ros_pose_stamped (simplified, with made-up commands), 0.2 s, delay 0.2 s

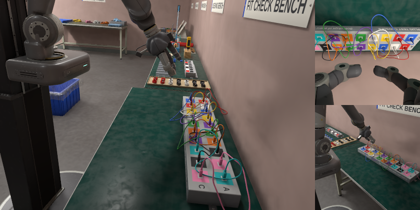R 543 154 1023, 52 15 -84, -16 98 7, 23, tips 0 -24 158, 30 125 157, 0 22 160, -30 125 157. Base. Camera 689 -799 1280, -20 90 -39, 97 24 6
pose: {position: {x: 0.5427, y: 0.1545, z: 1.0235}, orientation: {x: -0.067, y: 0.957, z: 0.058, w: 0.277}}
gripper: {position: 0.0226}
thumb: {thumb_x: 0.0000, thumb_y: -0.0238, thumb_z: 0.1577}
index: {index_x: 0.0303, index_y: 0.1247, index_z: 0.1570}
middle: {middle_x: 0.0000, middle_y: 0.0220, middle_z: 0.1601}
ring: {ring_x: -0.0303, ring_y: 0.1249, ring_z: 0.1568}
base: {forward: 0.0000, left: 0.0000, turn_left: 0.000}

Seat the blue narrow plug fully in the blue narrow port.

pose: {position: {x: 0.5389, y: 0.1874, z: 1.0192}, orientation: {x: -0.069, y: 0.957, z: 0.054, w: 0.278}}
gripper: {position: 0.0221}
thumb: {thumb_x: 0.0000, thumb_y: -0.0235, thumb_z: 0.1575}
index: {index_x: 0.0303, index_y: 0.1245, index_z: 0.1570}
middle: {middle_x: 0.0000, middle_y: 0.0224, middle_z: 0.1603}
ring: {ring_x: -0.0303, ring_y: 0.1250, ring_z: 0.1570}
